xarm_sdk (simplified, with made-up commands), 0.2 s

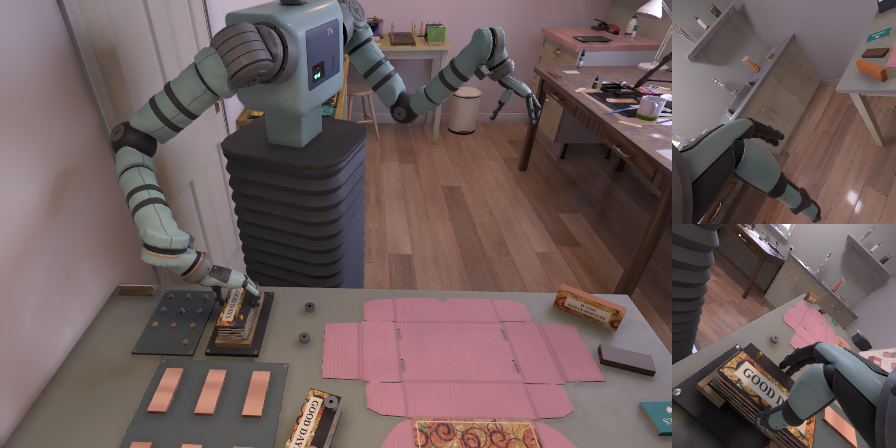R 67 -475 889, -2 12 -99, 94 35 2, 60, tips 13 2 105, 20 76 106, 5 74 105. L 524 183 1116, 0 0 -100, -100 0 0, 81, tips 13 10 103, 18 -89 104, 3 -90 105. Base. Camera 525 -971 1519, -34 75 -57, 92 40 -3
right.set_servo_cartesian([67.4, -475.3, 888.6, 178.9, -6.8, 110.7])
right.set_gripper_position(630)
right.move_thumb(12.6, 2.4, 104.5)
right.move_index(20.0, 75.5, 105.6)
right.move_middle(5.0, 73.9, 105.1)
left.set_servo_cartesian([524.4, 183.4, 1115.9, 179.9, 0.0, -90.0])
left.set_gripper_position(850)
left.move_thumb(12.8, 10.3, 103.3)
left.move_index(17.8, -89.0, 104.3)
left.move_middle(3.4, -89.5, 105.2)
base.move(0.0, 0.0, 0.0)

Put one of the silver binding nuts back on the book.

right.set_servo_cartesian([67.4, -475.3, 888.6, 179.0, -6.8, 110.7])
right.set_gripper_position(713)
right.move_thumb(12.6, -0.6, 104.5)
right.move_index(20.0, 79.0, 105.6)
right.move_middle(4.9, 79.6, 105.1)
left.set_servo_cartesian([524.4, 183.5, 1116.0, 179.9, 0.0, -90.0])
base.move(0.0, 0.1, 0.0)
